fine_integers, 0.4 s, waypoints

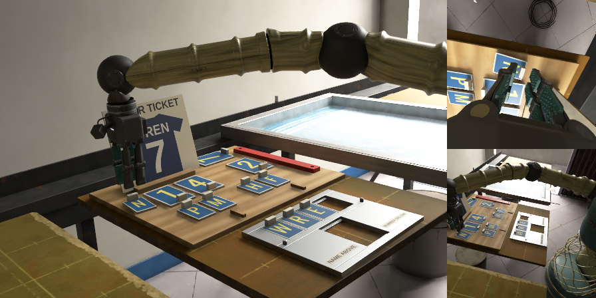R 1029 -112 76, -1 0 -100, 84 -54 0, 27. Base. Camera 412 830 471, 36 -88 -30, -93 -36 -5
102868,-11247,7590,-27549,-15090,125,2724,0,0,0

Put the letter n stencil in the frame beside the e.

103027,-11487,4250,-27570,-15109,110,2724,16,0,0
